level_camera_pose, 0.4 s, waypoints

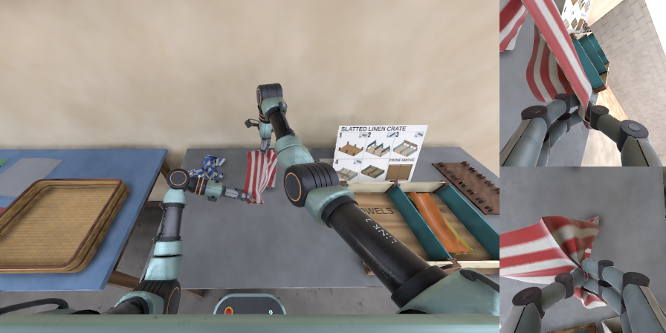R 62 481 529, 0 100 0, 22 0 98, 0, tips 0 -6 143, 12 7 145, -12 7 145. L -11 517 321, 94 34 -3, 26 -77 -58, 0, tips 0 6 145, 12 -5 147, -12 -4 146. Base. Head 0 48. Camera 715, 0 74 67, 100 0 0
R516620382500600500522500598000t500500500i500500500m500500500 L497629330594534497526423442000t500500500i500500500m500500500 B500500500 E500500

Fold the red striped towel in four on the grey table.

Rt500522487i500482490m500481490 Lt500470481i500524486m500524487
